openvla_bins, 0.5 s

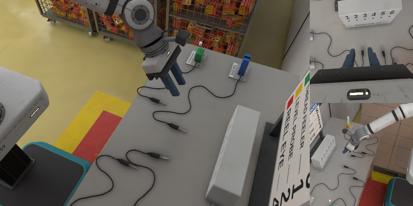R 62 -45 657, 46 69 56, -42 72 -54, 34. Base. Camera 709, 0 -61 -80

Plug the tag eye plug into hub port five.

127 152 159 128 128 128 78 128 128 128
